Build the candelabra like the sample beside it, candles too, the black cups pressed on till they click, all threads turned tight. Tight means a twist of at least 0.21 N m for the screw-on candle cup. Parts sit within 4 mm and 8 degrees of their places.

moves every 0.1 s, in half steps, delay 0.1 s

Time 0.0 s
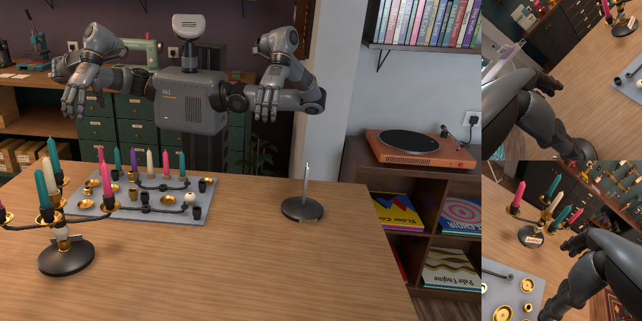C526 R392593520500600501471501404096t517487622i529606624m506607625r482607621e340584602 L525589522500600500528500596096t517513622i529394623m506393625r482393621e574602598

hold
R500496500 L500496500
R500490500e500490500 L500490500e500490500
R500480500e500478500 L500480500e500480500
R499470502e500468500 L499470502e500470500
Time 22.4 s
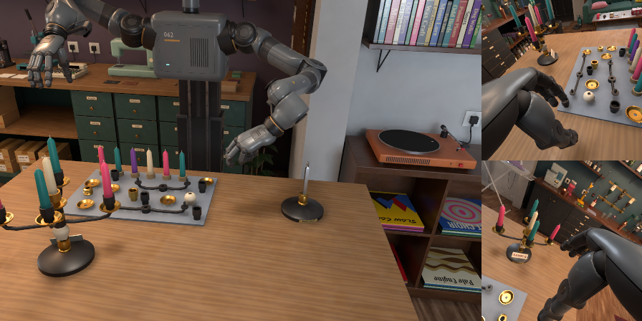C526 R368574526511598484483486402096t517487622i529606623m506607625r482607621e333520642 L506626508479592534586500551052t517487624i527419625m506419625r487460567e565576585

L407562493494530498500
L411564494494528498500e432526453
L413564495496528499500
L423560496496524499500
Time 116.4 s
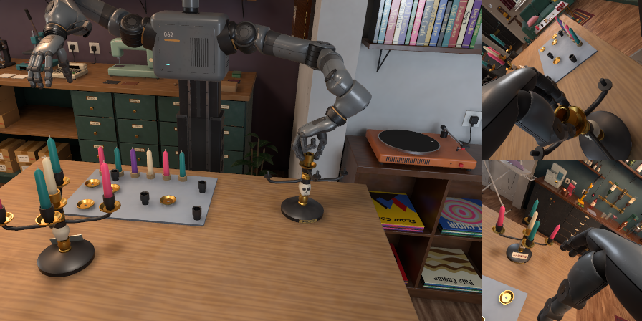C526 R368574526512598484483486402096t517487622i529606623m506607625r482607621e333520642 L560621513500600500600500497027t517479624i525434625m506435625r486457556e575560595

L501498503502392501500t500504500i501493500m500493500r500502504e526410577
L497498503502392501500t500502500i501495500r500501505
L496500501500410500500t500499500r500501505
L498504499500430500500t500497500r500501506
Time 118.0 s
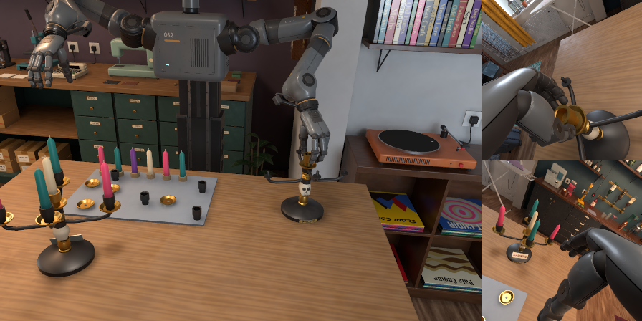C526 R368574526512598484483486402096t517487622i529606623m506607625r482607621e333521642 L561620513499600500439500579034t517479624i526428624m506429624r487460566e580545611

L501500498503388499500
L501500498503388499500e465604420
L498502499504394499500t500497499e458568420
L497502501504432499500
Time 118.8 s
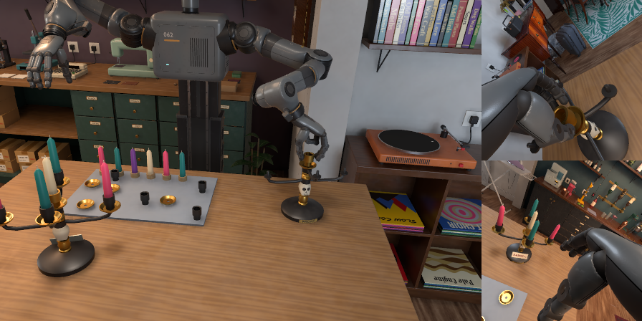C526 R368574526512598484483486402096t517487622i529606623m506607625r482607621e333520642 L561621512500600500401500487033t517478623i526428624m506429624r487460566e572568593

hold
hold
L502502501
hold
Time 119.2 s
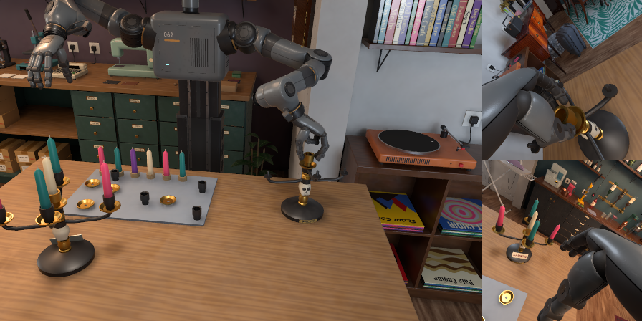C526 R368574526512598484483486402096t517487622i529606623m506607625r482607621e333520642 L561621512500600500401500487033t517478623i526428624m506429624r487460566e572568592

Lt499499500
hold
hold
Lt499500500i500504500m500504500e501494498
L500498500
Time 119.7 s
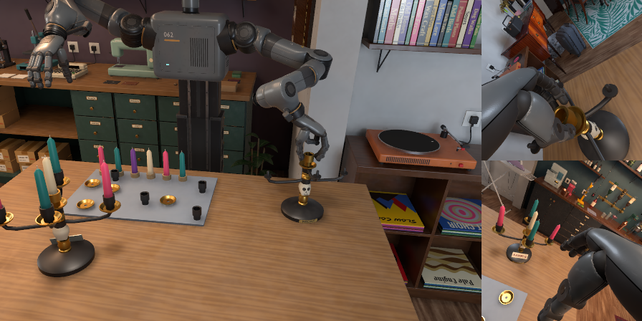C526 R368574526512598484483486402096t517487622i529606623m506607625r482607621e333520642 L561621513500600500401500487033t517479624i526428624m506429624r487460566e572567592

Li500504500m500504500e503480497
Li500504500m500504500
Li500504500m500504500
L500500500500508500500t500499500i500504500m500504500
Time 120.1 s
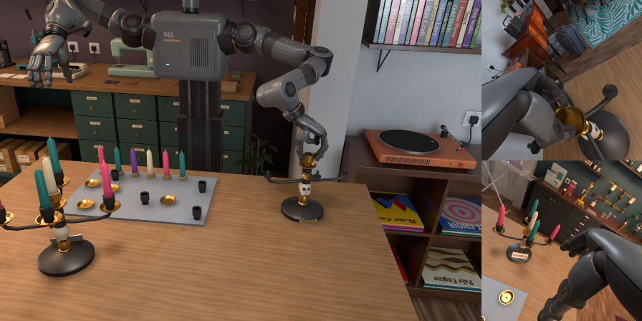C526 R368574526512598484483486402096t517487622i529606623m506607625r482607621e333520642 L561621513500600500401500487029t516479624i525433624m506434624r487460566e573565592

L500502500500546500500i500504500m500499500
L500502500499586502500i500504500m500499500
L499500504497606501500i500504500
L497498503498612499500t501492499i500501499m500504499
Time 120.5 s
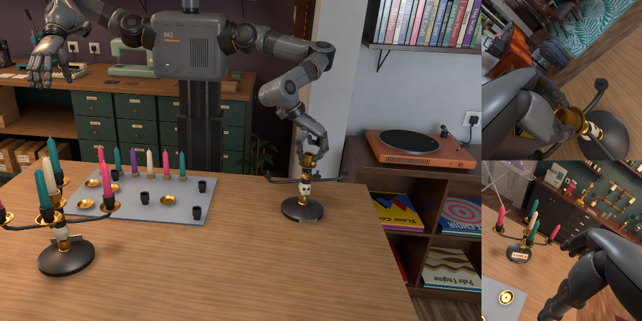C526 R368574525512598484483486402096t517487622i529606623m506607625r482607621e333520642 L561621512500600501402500520027t517480624i525437625m506434625r487460566e576559598

L495500502498614499500t501485497i500504498m500507498r500500497
L496500501499612502500t501480495i499508497m500508497
L496500501499602502500t500482496i499510497r500500497
L497500501499594502500i499512497m500508497r500500497
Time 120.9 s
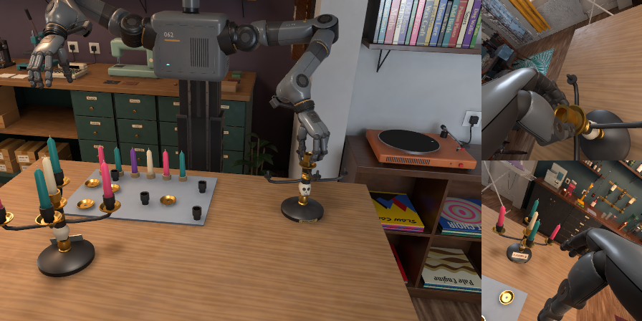C526 R368574526512598484483486402096t517487622i529606623m506607625r482607621e333520642 L561621513501600501448500586024t518476623i525435625m506437624r487460564e579538612

L497500501499582502500r500500497
L499500502499564502500r500500497
L501500503499550502500
L501500503499548502500r500499497
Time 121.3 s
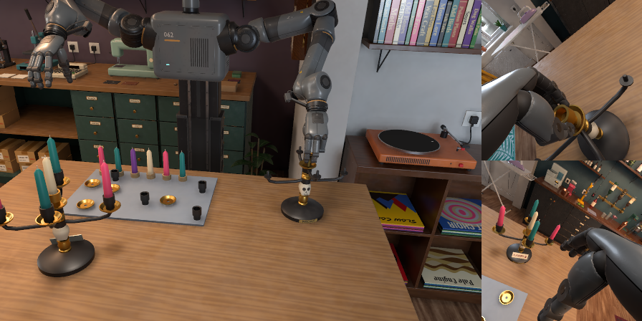C526 R368574526512598484483486402096t517487622i529606623m506607625r482607621e333520642 L560621513500600501510499599023t517476623i525436625m506437624r487460560e577529614

L499500502500548500500
L499500502500552500500
L499500502500556500500r500499499
L499498504500558500500
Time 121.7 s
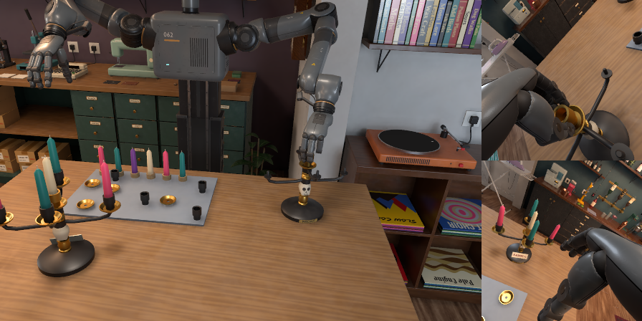C526 R368574526512598484483486402096t517487622i529606623m506607625r482607621e333520642 L560621513500600500540500592023t517476623i525436625m506437624r487459558e578531612

L499498504498560499500
L499498502498578499500
L501496503500600500500
L503498503500610500500
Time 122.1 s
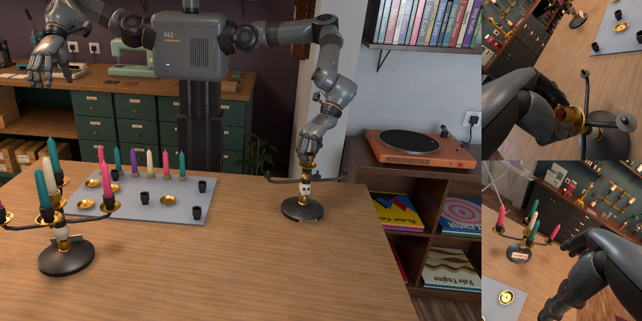C526 R368574526512598484483486402096t517487622i529606623m506607625r482607621e333520642 L560621513500600500584500555023t516476624i525436625m506437624r487458557e579548605

L503498503498606499500
L502496501498570499500
L502496501501528498500
hold
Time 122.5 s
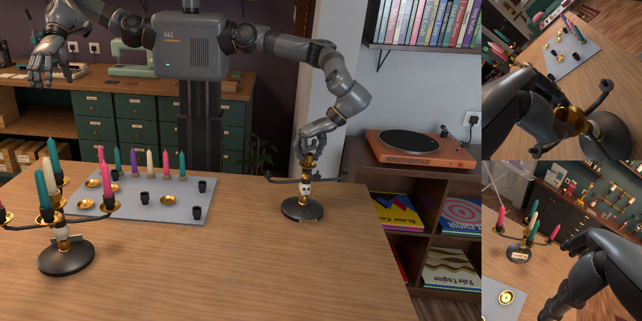C526 R368574525511598484483486402096t517487622i529606623m506607625r482607621e333520642 L560621513499600500600501498023t517476624i525436625m506437624r487458557e575559595

hold
hold
hold
L502498501t500491498i500506498m500504498
L502500501t500499500i500501500m500501500
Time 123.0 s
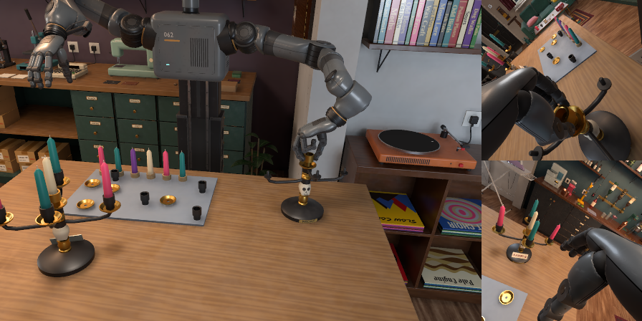C526 R368574526512598484483486402096t517487622i529606623m506607625r482607621e333520642 L560621513500600500600500495024t517476624i525436625m506437624r487458557e575560594

Lt500501500i500499500m500499500
L502498501500492500500t500502500i500499500m500499500
L502498501500454500500t500502500i500498500m500498500e518470538
L500498500502414501500t500503500i500498500m500498500
L499498502502392501500t500503500i501494500m500494500r500501503e524410576
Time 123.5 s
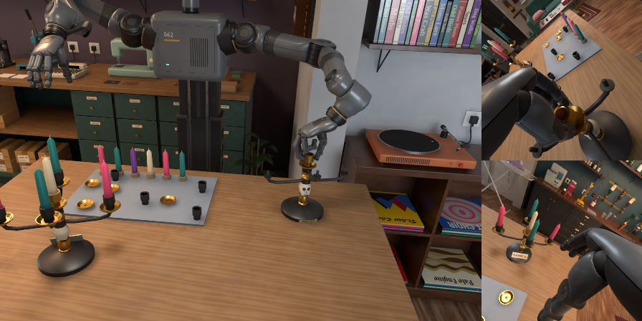C526 R368574525512598484483486402096t517487622i529606623m506607625r482607621e333520642 L560621513500600500600500509028t517479624i525433625m506434625r487458557e576557597

L497500503500392500500t500501500i501494499r500501505
L497502501500410500500t500498500i500497499r500502506
L496502499499430502500r500501506
L499504497500440500500i500501500
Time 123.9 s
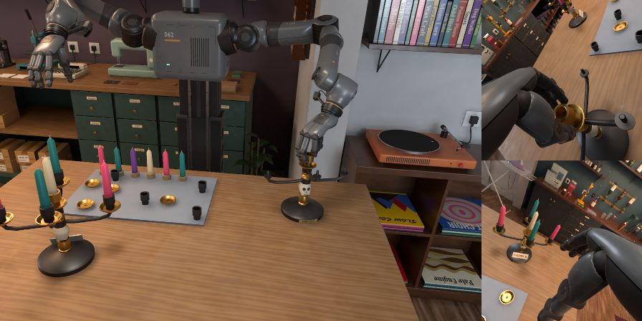C526 R369573526512598484483486402096t517487622i529606623m506607625r482607621e333520642 L561621513501600500567499574036t517480624i526427625m506429625r487460562e579539610

L503502499500442500500r500500503
L502500501499446502500
L499500502499452502500
L497500501500452500500
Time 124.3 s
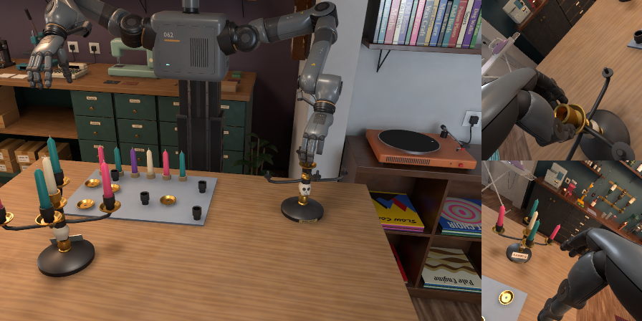C526 R368574526512598484483486402096t517487622i529606623m506607625r482607621e333520642 L561621513500600500531499595034t517479624i526428625m506428625r487460566e577530613

L497500497500452500500
L499500497500444500500
L501500496500428500500
L503500497498414499500
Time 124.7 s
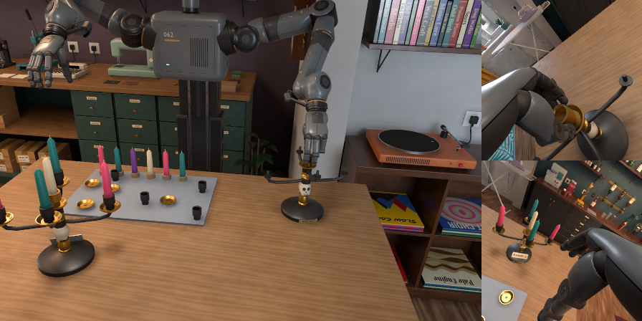C526 R368574526512598484483486402096t517487622i529606623m506607625r482607621e333520642 L560621513500600501494499600034t517479624i526428625m506428625r487460567e577529614

L503498497498404499500
L503496499500394500500
L503498499500390500500e497618448
L501500498502388501500
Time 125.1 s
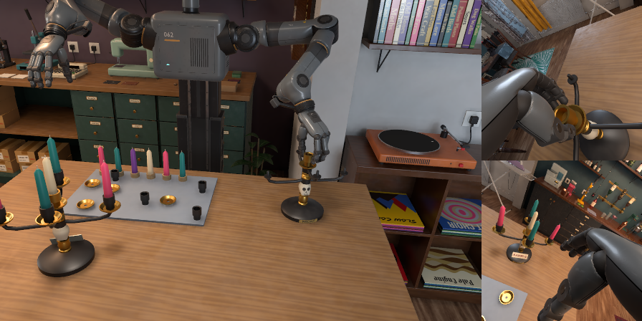C526 R368573526512598484483486402096t517487622i529606623m506607625r482607621e333520642 L561621513500600500431500572034t517479624i526428625m506428625r487460567e580544610

L501502498503388499500
L500502500504394499500t501498500
L498500499504430499500t501497500
hold
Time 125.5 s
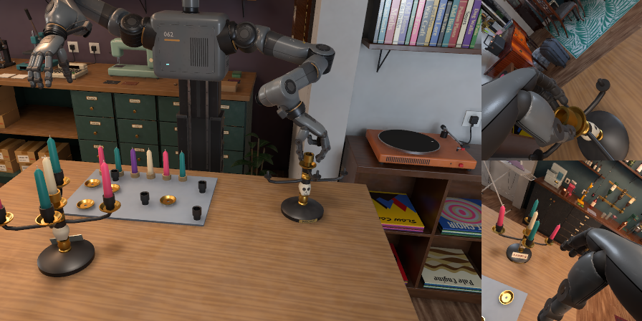C526 R368574526512598484483486402096t517487622i529606623m506607625r482607621e333520642 L561621513500600499400500500035t516480624i526428625m506428625r487460567e574566595

hold
L501500504500500500500t500500499
hold
hold
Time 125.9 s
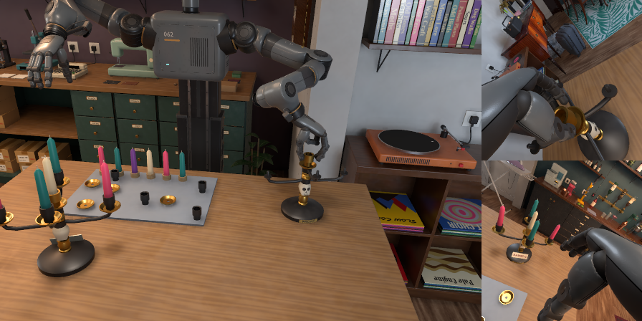C526 R368574526512598484483486402096t517487622i529606623m506607625r482607621e333520642 L561621512500600500401500488034t517479624i526428625m506428625r487460567e572568593

Lt499500500i500502500m500503500e503490499
Li500505500m500506500e503482497
L500498500
Li500505500m500506500e503486499
